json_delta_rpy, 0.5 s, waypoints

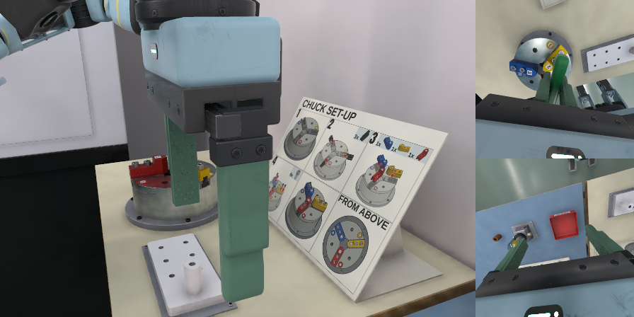R 312 -388 300, 0 0 -100, 0 100 0, 110. L 449 228 255, 1 -1 -100, -49 -87 0, 17. Base. Camera 255 -598 413, 34 89 -31, 93 -36 -2

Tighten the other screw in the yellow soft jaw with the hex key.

{"right": {"position": {"x": -0.1, "y": 0.1, "z": 0.0}}, "left": {"position": {"x": -1.6, "y": 0.3, "z": -0.1}, "rotation": {"roll": 0.9, "pitch": -0.2, "yaw": -64.4}, "grip": 0.00}, "base": {"forward": 0.0, "left": 0.1, "turn_left": 0.0}}
